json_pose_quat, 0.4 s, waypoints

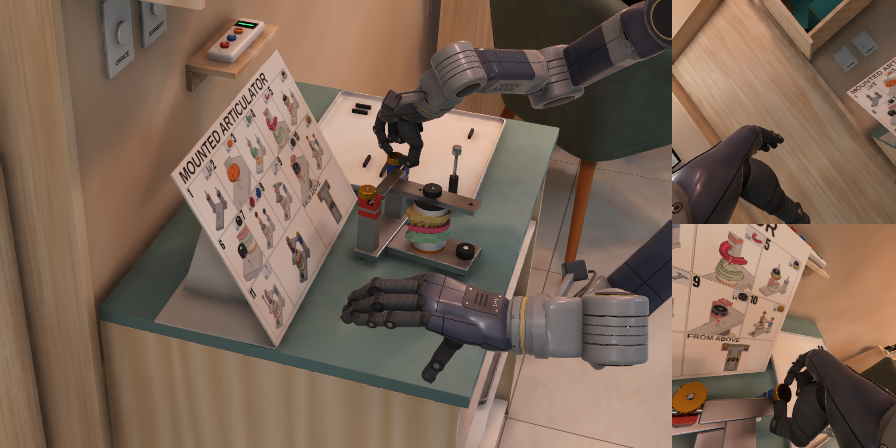R 492 -256 122, 0 0 -100, 56 -83 0, 13, tips 17 27 107, 17 65 108, 7 45 62, -11 43 56, -22 42 51. L 531 386 278, 65 -17 -74, -72 19 -67, 96, tips 15 12 123, 21 -106 124, 4 -106 125, -13 -107 122, -28 -104 102. Base. Camera 618 1324 1054, -2 -83 -56, -100 0 3
{"right": {"position": [0.492, -0.256, 0.122], "rotation": [0.000, -0.956, -0.293, -0.001], "gripper": 0.013, "thumb": [0.017, 0.027, 0.107], "index": [0.017, 0.065, 0.108], "middle": [0.007, 0.045, 0.062], "ring": [-0.011, 0.043, 0.056], "little": [-0.022, 0.042, 0.051]}, "left": {"position": [0.531, 0.386, 0.278], "rotation": [0.217, -0.570, 0.740, -0.285], "gripper": 0.096, "thumb": [0.015, 0.012, 0.123], "index": [0.021, -0.106, 0.124], "middle": [0.004, -0.106, 0.125], "ring": [-0.013, -0.107, 0.122], "little": [-0.028, -0.104, 0.102]}, "base": [0.000, 0.000, 0.000]}

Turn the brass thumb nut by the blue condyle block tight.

{"right": {"position": [0.492, -0.256, 0.121], "rotation": [0.001, -0.934, -0.357, 0.000], "gripper": 0.018, "thumb": [0.017, 0.022, 0.107], "index": [0.017, 0.070, 0.108], "middle": [0.007, 0.044, 0.063], "ring": [-0.010, 0.042, 0.056], "little": [-0.021, 0.041, 0.052]}, "left": {"position": [0.532, 0.386, 0.278]}}
